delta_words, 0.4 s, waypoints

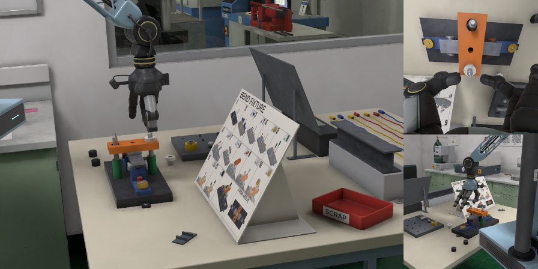R -170 479 1770, 0 100 0, -24 0 97, 39, tips 0 -32 158, 30 125 157, 0 30 160, -30 125 157. Base. Camera 642, -1 27 96, 100 4 0

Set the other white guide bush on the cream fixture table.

R down 28 close 4t500503500i500499501m500498500r500499501 B500500500
